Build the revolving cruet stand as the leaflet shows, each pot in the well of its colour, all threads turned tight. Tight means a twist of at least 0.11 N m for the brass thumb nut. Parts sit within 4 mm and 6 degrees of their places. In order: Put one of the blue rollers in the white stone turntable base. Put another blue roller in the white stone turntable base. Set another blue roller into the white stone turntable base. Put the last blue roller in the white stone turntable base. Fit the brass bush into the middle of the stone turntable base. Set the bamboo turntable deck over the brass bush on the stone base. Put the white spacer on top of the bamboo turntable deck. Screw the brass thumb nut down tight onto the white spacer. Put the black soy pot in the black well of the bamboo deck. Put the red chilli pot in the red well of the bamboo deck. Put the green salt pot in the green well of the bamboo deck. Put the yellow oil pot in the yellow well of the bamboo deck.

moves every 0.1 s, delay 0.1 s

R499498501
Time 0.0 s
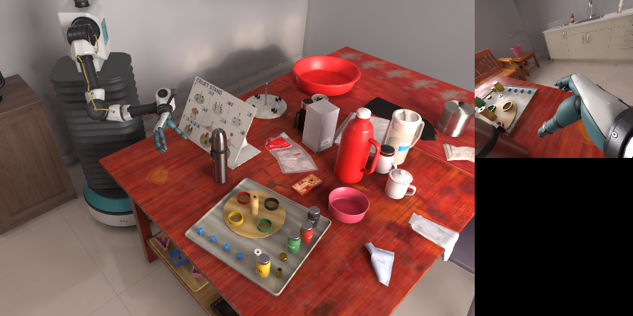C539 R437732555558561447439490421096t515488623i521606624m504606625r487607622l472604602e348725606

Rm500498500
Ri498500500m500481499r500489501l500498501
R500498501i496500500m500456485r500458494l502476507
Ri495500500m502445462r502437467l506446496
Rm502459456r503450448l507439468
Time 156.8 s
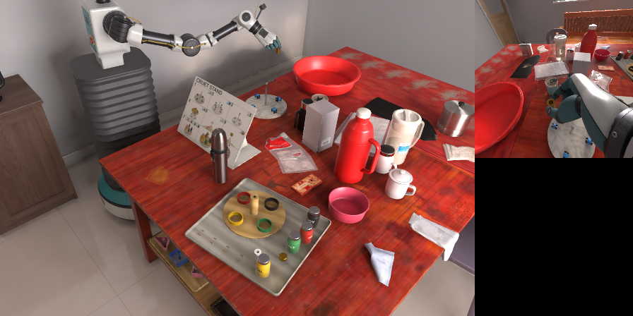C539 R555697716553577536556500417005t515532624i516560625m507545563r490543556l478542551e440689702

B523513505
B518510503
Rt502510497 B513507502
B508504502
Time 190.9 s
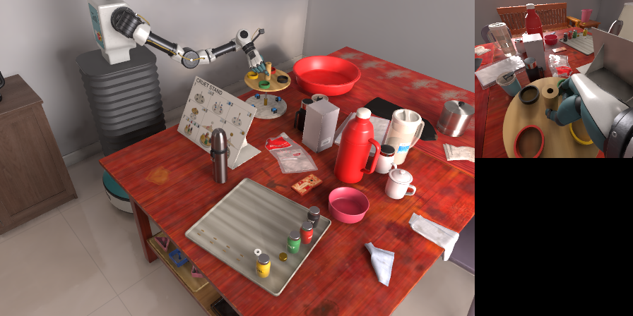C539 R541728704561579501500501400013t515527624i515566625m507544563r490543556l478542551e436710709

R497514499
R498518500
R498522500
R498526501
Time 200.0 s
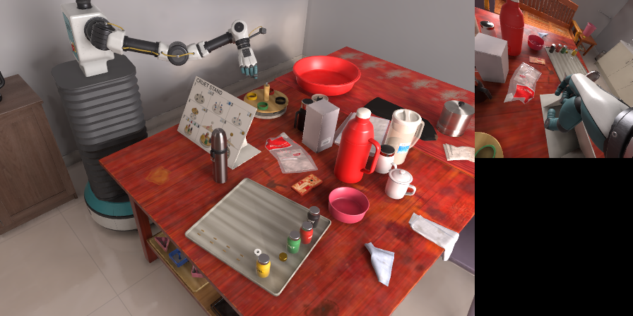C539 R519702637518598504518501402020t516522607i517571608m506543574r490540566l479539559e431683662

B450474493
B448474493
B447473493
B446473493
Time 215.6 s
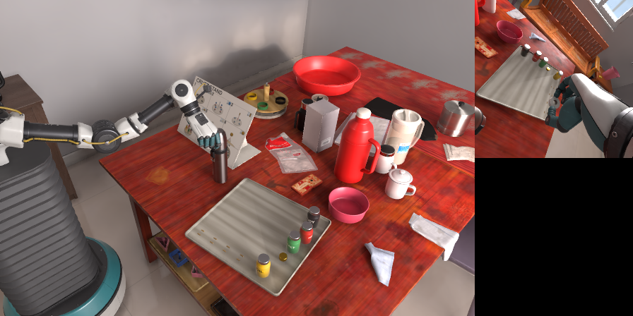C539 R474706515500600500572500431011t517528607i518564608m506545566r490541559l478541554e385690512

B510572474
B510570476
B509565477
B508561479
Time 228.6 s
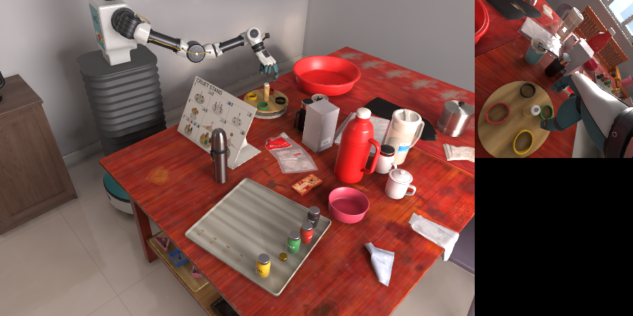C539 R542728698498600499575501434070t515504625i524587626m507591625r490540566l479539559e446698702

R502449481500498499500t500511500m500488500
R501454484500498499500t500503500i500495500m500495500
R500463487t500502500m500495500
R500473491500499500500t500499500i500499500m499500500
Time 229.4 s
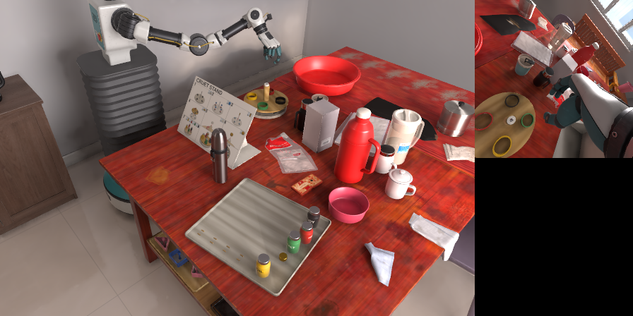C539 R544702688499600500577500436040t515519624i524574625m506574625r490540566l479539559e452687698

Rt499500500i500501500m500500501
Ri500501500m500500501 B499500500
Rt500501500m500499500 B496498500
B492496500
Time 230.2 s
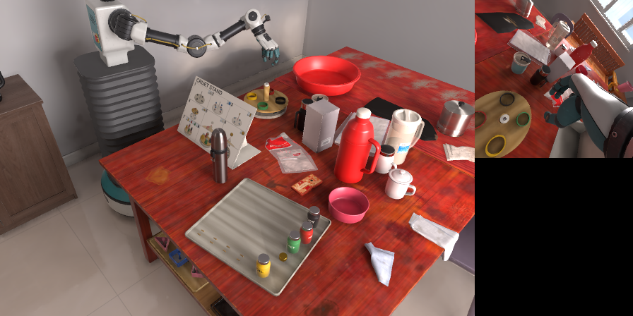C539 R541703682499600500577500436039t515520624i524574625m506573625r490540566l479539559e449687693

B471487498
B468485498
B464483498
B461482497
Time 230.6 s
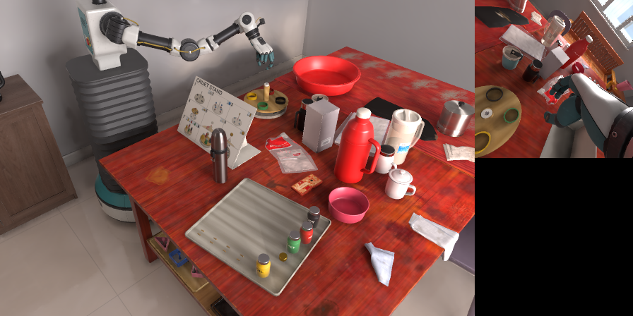C539 R533702670499600500577500436039t515520624i524574625m506573625r490540566l479539559e442687682

B457480497
B454479497
B452478497
B450478497
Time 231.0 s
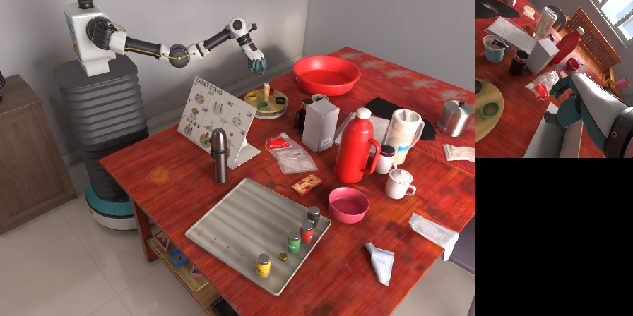C539 R522702652499600500576500435039t515520624i524574625m506573625r490540566l479539559e431687665

B448476497
B446475497
B445474497
B444474497
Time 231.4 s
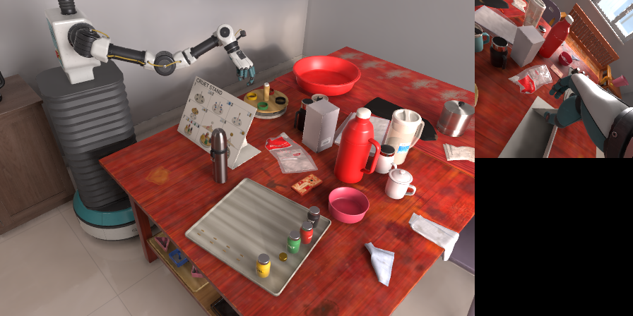C539 R508702631499600500576500435039t515520624i524574625m506573625r490540566l479539559e418687645

B442474496
B442474496
B442474496
B443474497
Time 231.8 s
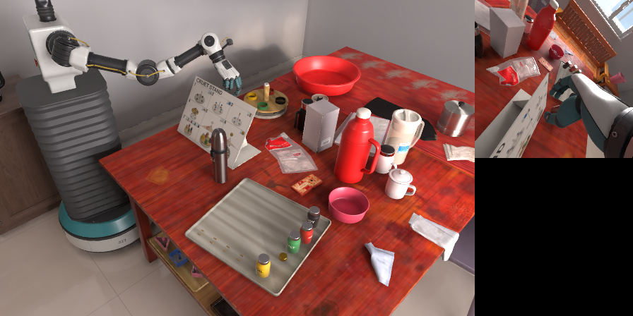C539 R493702607500600500575500434039t515520624i524574625m506573625r490540566l479539559e403687623

B443474497
B444474497
B445474496
B446475497
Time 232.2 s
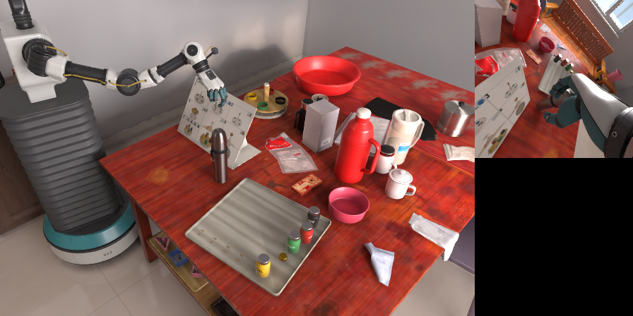C539 R478703584499600500574500433039t515520624i524574625m506573625r490540566l479539559e388687601

B449477497
B451478497
B454479497
B456480497
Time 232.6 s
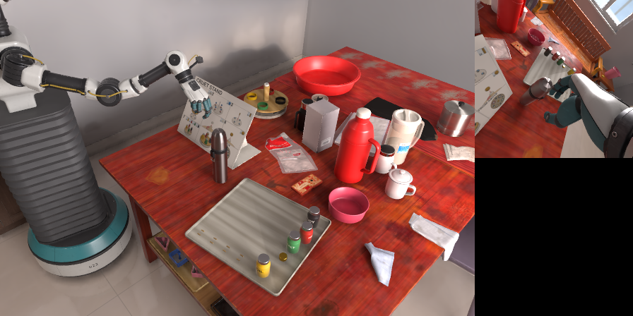C539 R464702563500600500574500432039t515520624i524574625m506573625r490540566l479539559e374687580

B459481498
R498498500 B462483498
B465484498
B470486498
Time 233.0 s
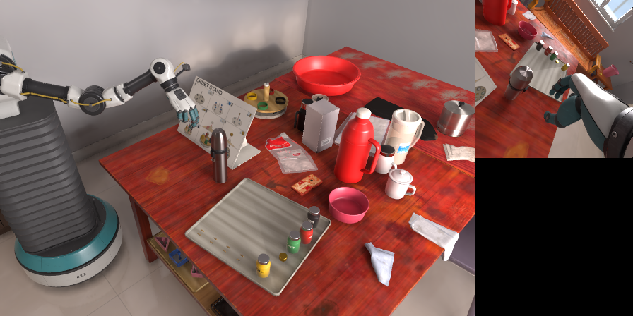C539 R453703547499600500573500432039t515520624i524574625m506573625r490540566l479539559e362687564

B473487498
B477489499
B481492499
B485494499
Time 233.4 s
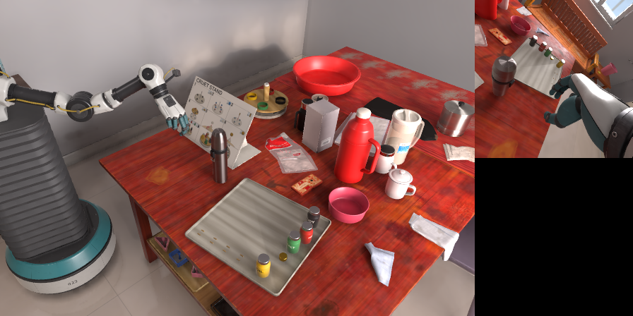C539 R445703535500600500573500432039t515520624i524574625m506573625r490540566l479539559e353687551

B489495499
B494497500
hold
B500497501
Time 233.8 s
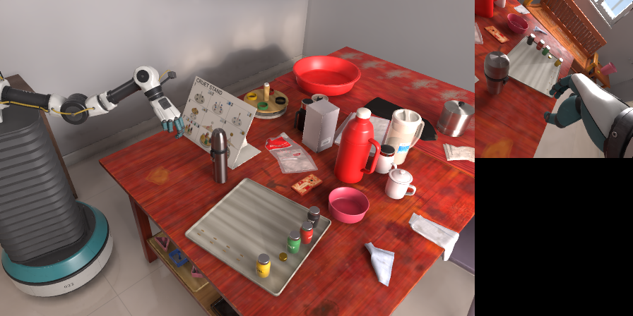C539 R442702532500600500573500432039t515520624i524574625m506573625r490540566l479539559e351687549

B500494502
B499490503
B498486504
B498482505
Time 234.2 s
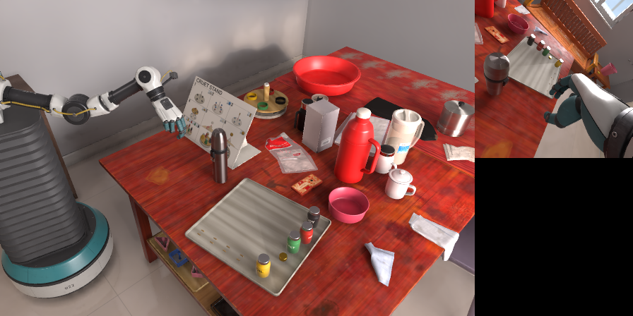C539 R444703532499600500573500432039t515520624i524574625m506573625r490540566l479539559e352687547

B498478507
B498475508
B498472509
B498469510
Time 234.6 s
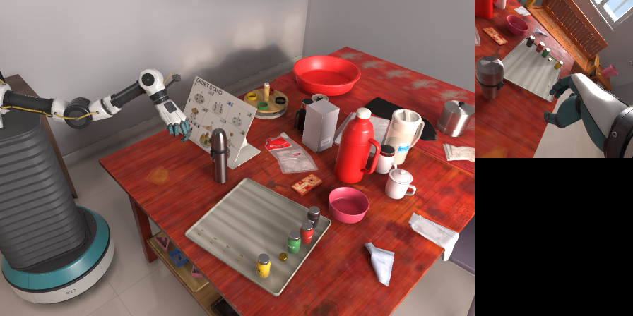C539 R449703527499600500575500433039t515520624i524574625m506573625r490540566l479539559e356687541

B497465511
B497462512
B497459513
B497456514
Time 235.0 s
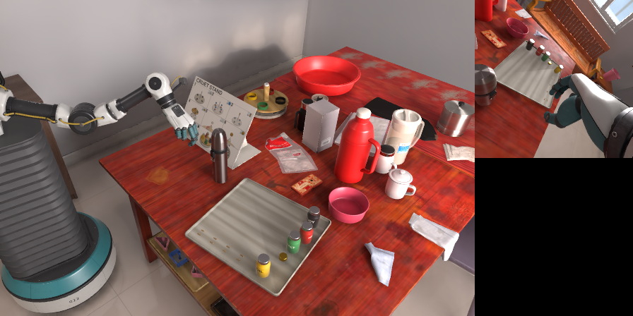C539 R457702520500600500577500436039t515520624i524574625m506573625r490540566l479539559e363687532

B496454515
B496452516
B496450516
B496448516
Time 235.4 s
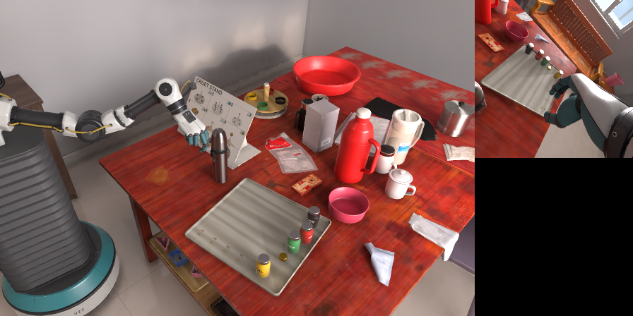C539 R467703512499600500580500439039t515520624i524574625m506573625r490540566l479539559e373687520

B496447517
B496445518
B496443518
B496444518
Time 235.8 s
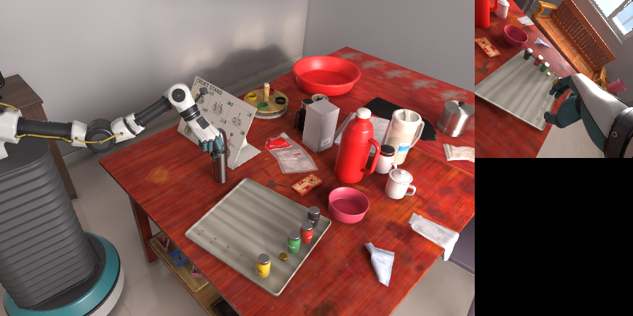C539 R480702503500600500582500443039t515520624i524574625m506573625r490540566l479539559e385687506

B496443518
B496442519
B496442518
B496443518
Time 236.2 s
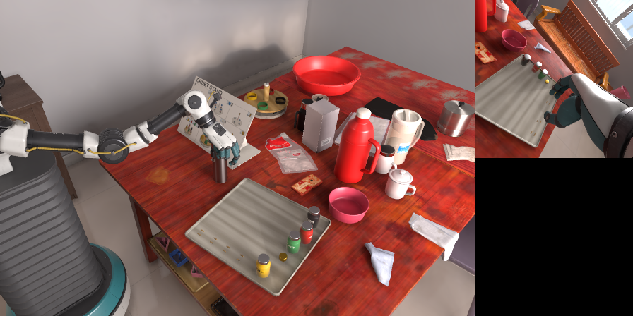C539 R494702494500600500585500448039t515520624i524574625m506573625r490540566l479539559e399687492

B496443518
B496445518
B496446517
B496448517
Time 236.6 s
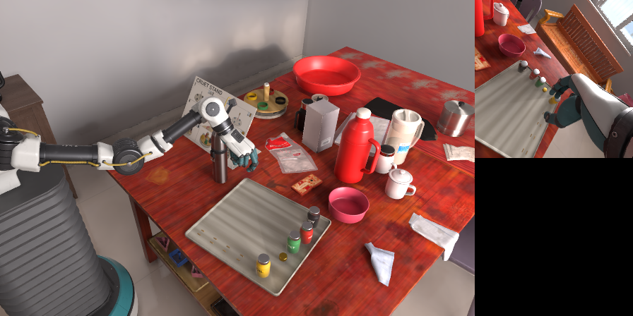C539 R508703485499600500588500452039t515520624i524574625m506573625r490540566l479539559e413687479

B496449516
B496451516
B496453515
B497455514
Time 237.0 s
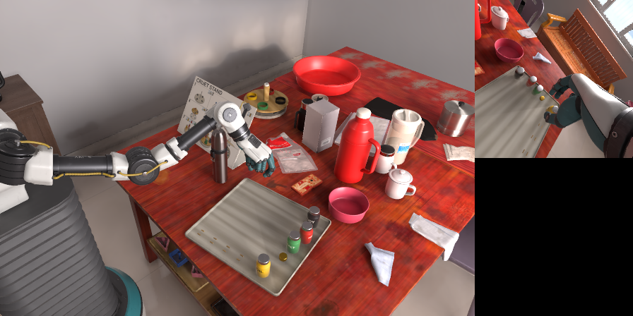C539 R521703478499600500590500457039t515520624i524574625m506573625r490540566l479539559e427687467

B497456514
B497460513
B497463512
B497467510
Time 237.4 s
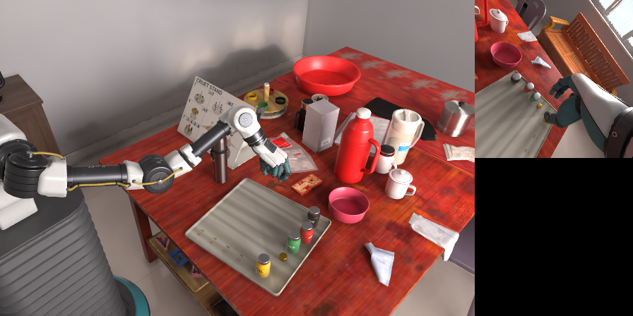C539 R533703473499600500592501460039t515520624i524574625m506573625r490540566l479539559e441687457

B497469510
B498473509
B498476508
B498480506
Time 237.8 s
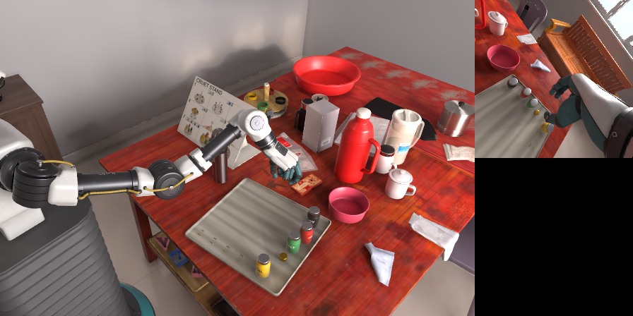C539 R540703470500600500593500463039t515520624i524574625m506573625r490540566l479539559e447687452

B499484505
B499488504
B499492503
B499496502
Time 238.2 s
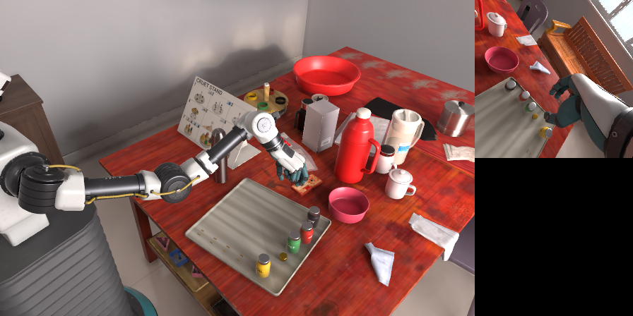C539 R544703468499600500593500464039t515520624i524574625m506573625r490540566l479539559e452687449

hold
hold
hold
hold
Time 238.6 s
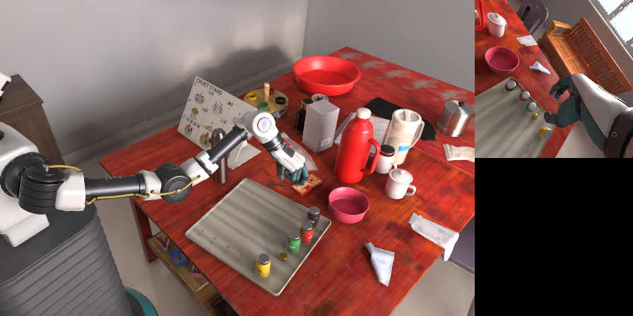C539 R544702468500600500593500464039t515520624i524574625m506573625r490540566l479539559e453687448

hold
R497500485500499500500
R495504471500498500500
R491518461500496500500
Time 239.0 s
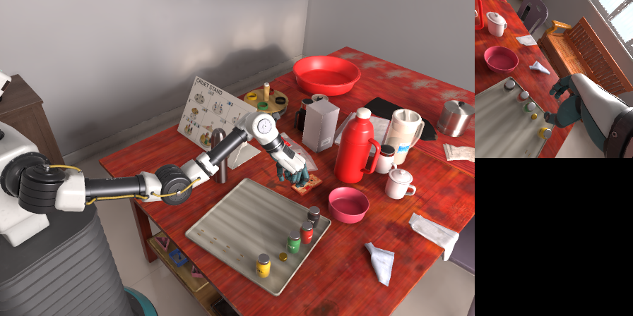C539 R544703465499600500594500465039t515520624i524574625m506573625r490540566l479539559e453688447

R488533463501494500500
R486548472500493500500
R487554482500493500500
R490557491501494500500
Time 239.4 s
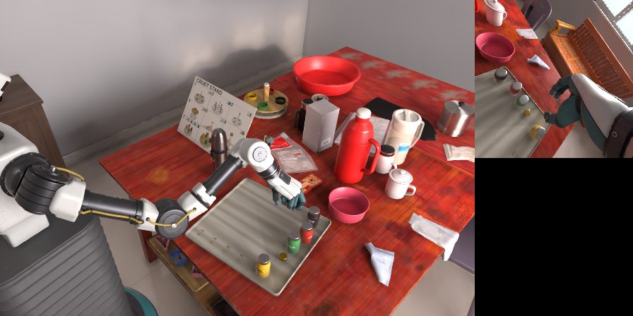C539 R540718452500600500596500472039t515520624i524574625m506573625r490540566l479539559e452703429

R493559493501496500500
R498559494500497500500
R502559494500498500500
R506558495
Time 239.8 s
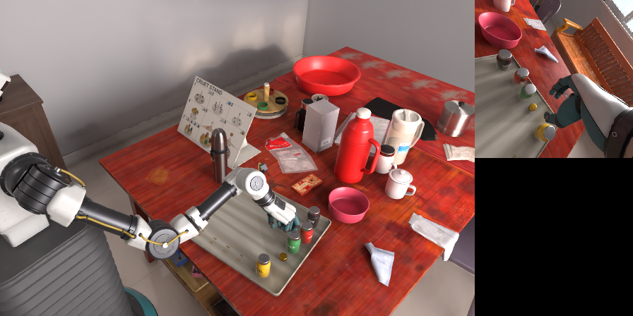C539 R538742450499600500598501478039t515520624i524574625m506573625r490540566l479539559e445714418

R508554496
R508541498500501499500
R506528499
R503512499
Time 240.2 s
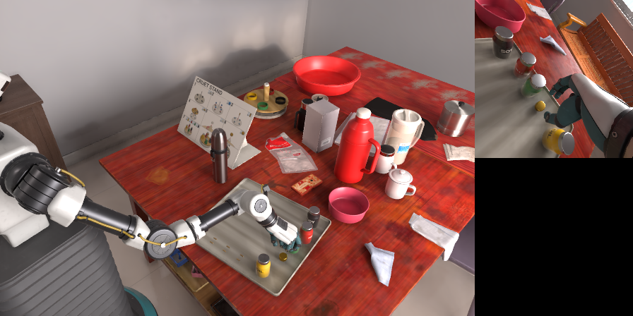C539 R542762448499600500597501478039t515520624i524574625m506573625r490540566l479539559e443717421

R500504499
hold
hold
hold
R498507501
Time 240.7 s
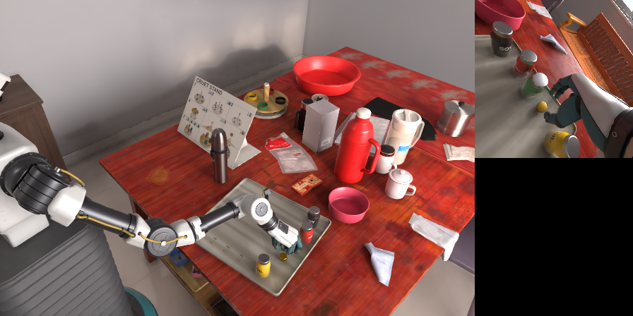C539 R542764448500600500597500477039t515520624i524574625m506573625r490540566l479539559e443716422

R497516501
R497522501
R498520500
R498518501
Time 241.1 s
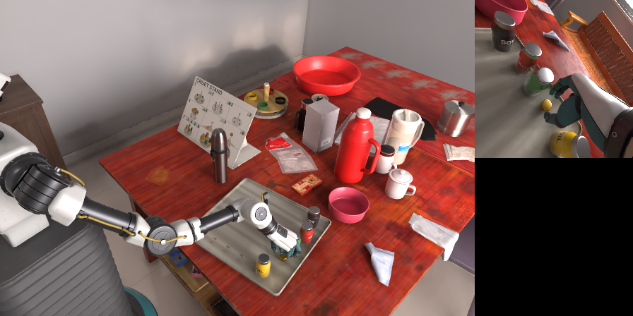C539 R542771448500600500597500477039t515520624i524574625m506573625r490540566l479539559e442717424

R498514500
R499506500
hold
hold
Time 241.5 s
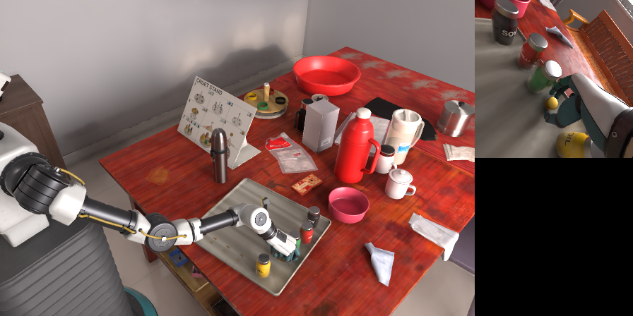C539 R542776448500600500597500478039t515520624i524574625m506573625r490540566l479539559e442716426

hold
Rt500505500i500495500m500495500
R498498499500501500500
Ri500495500m500495500
Rt500504500i500495500m500495500
Rt500504500i500495500m500495500
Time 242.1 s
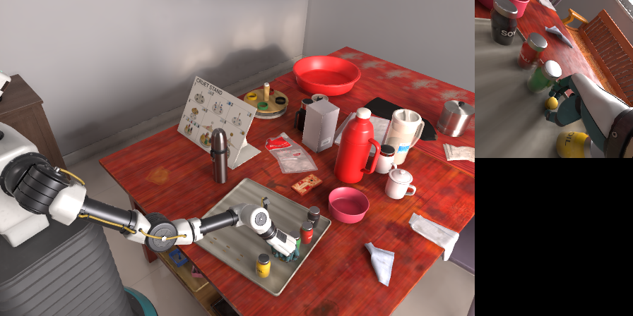C539 R542777448500600500597500477030t515524624i524569625m506569625r490540566l479539559e442716427

Rt500504500i500495500m500495500
Rt500499500m500501500
Rt500505499i499498499m500498499
Rt501510498i499497499m500496498r500501498l500501498
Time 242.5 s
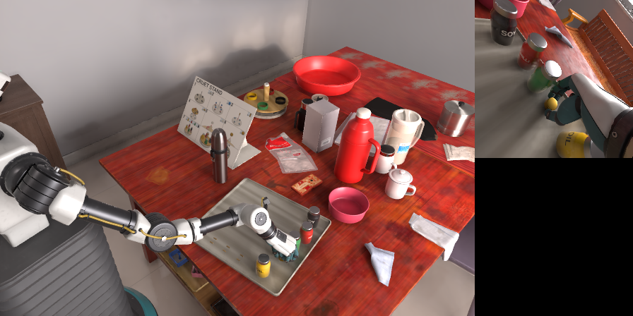C539 R542776448500600500597500477026t515525625i524565626m506566626r490540566l479539559e442716427

R499496500t501512497m500495498r500500497l501500497
R499488500t501508498m500496499l501501497
R499476500r500500497l501501498
R498462501500498500500i499496499r500500497l500500498
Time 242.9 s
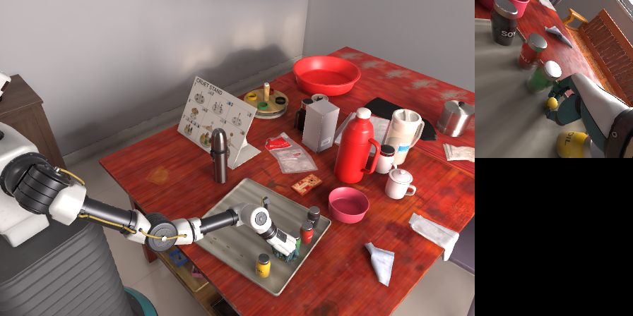C539 R542775448500600500597500477024t515527624i524565626m507566625r490540563l479539557e442716426

R496452503500496500500t500508498l500500498
R493452509500490500500t500510498i499495498m500495498r500500497l500500498
R491459514500484500500t500511497i500494498l500501498
R489469517500480500500m499494498r500501497l500501498
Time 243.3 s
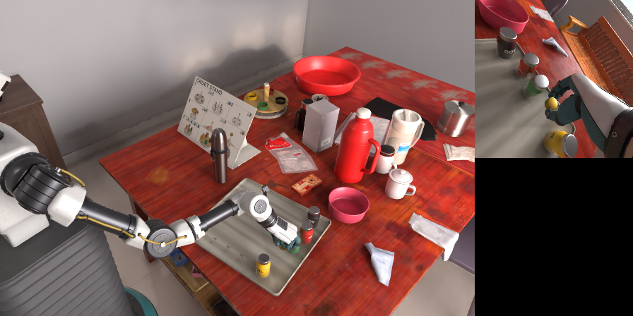C539 R541759450500600500598500482023t515527624i523565625m507566626r491540560l479540554e443717421

R489474517500479500500l500501498
R489478517500479500500i499495499
R489477518500479500500r499501499l500501499
R489477518500479500500
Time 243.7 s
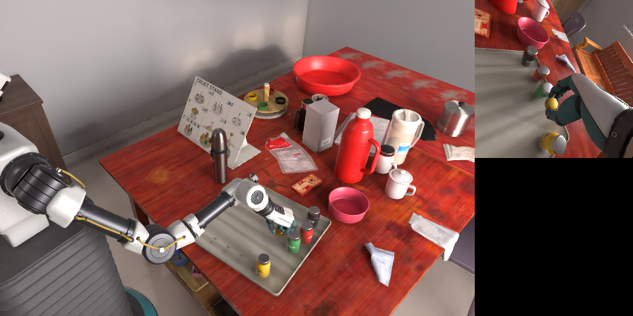C539 R537749457500600500599500510023t515527624i524565625m506565625r491541557l478541552e443717416

R489477518500479500500
R489477518500480500500t501510498r500501499
R489477518500480500500
R489477518500480501500
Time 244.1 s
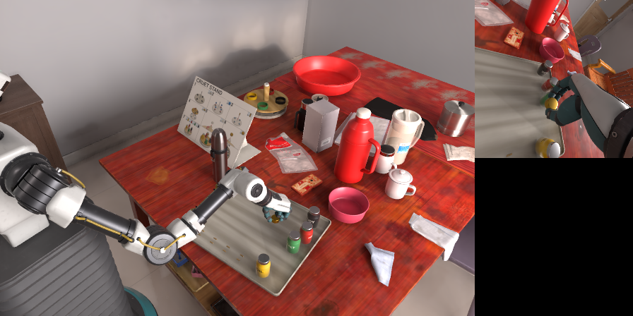C539 R534741464500600499593500538023t515527624i524565625m506565625r490542556l478542551e444715415

R489478518501479501500
R489477517501480500500
R489477517500480500500
R489477518500480500500
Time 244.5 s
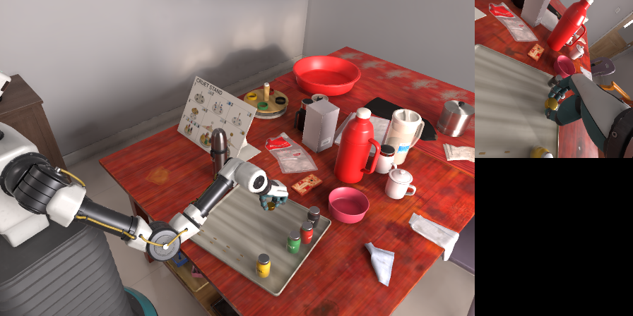C539 R530733471500600500579500562023t515527624i524565625m506565625r490542556l478542551e447712416

R489478519500479500500
R489478518501479500500
R489477517500479500500
R489477517500480500500
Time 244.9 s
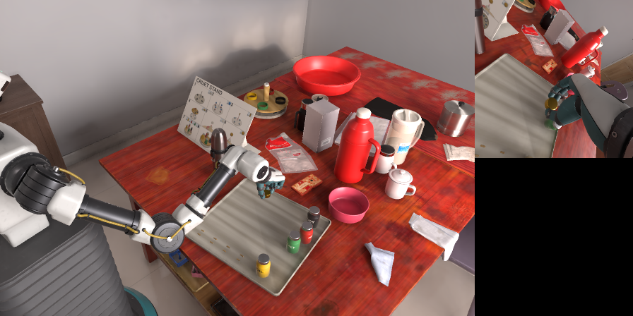C539 R526725478500600500558500581023t515527624i524565625m506565625r490542556l478542551e450708421

R488478518500480500500
R489478517500480500500
R489478517500480501500
R489477518500480501500
